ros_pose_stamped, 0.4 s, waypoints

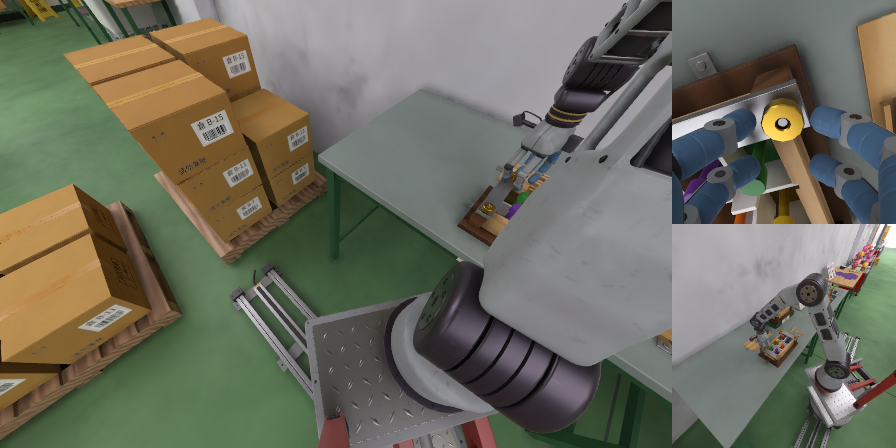R 608 -385 98, -12 -3 -99, 27 -96 0, 35, tips 18 -25 146, 18 25 146, -18 25 146, -18 -25 147. Base. Camera 292 175 520, 54 -12 -83, -21 -98 0
pose: {position: {x: 0.6077, y: -0.3851, z: 0.0983}, orientation: {x: 0.989, y: 0.134, z: -0.061, w: 0.007}}
gripper: {position: 0.0348}
thumb: {thumb_x: 0.0183, thumb_y: -0.0254, thumb_z: 0.1463}
index: {index_x: 0.0184, index_y: 0.0254, index_z: 0.1464}
middle: {middle_x: -0.0184, middle_y: 0.0253, middle_z: 0.1464}
ring: {ring_x: -0.0184, ring_y: -0.0253, ring_z: 0.1466}
base: {forward: 0.0000, left: 0.0000, turn_left: 0.000}

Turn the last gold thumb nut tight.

pose: {position: {x: 0.6172, y: -0.3957, z: 0.0989}, orientation: {x: 0.838, y: 0.542, z: -0.052, w: 0.032}}
gripper: {position: 0.0347}
thumb: {thumb_x: 0.0183, thumb_y: -0.0253, thumb_z: 0.1464}
index: {index_x: 0.0184, index_y: 0.0253, index_z: 0.1465}
middle: {middle_x: -0.0184, middle_y: 0.0254, middle_z: 0.1463}
ring: {ring_x: -0.0184, ring_y: -0.0254, ring_z: 0.1461}
